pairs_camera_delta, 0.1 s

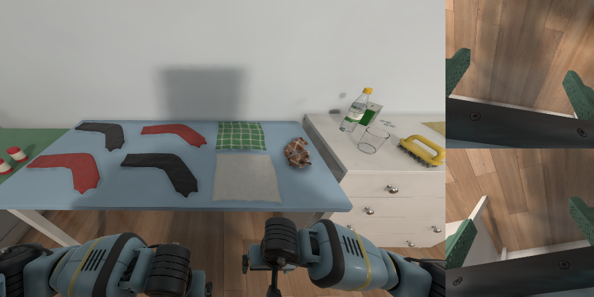R 125 354 496, 0 77 64, -100 0 0, 110. L -96 381 439, 0 77 64, -100 0 0, 110. Base. Head 0 40. Camera 1336, 0 -77 -64

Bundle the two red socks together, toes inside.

R: position x=+0 y=+0 z=+0 | L: position x=+0 y=+0 z=+0 | base forward=+0 left=+29 turn_left=+0.0
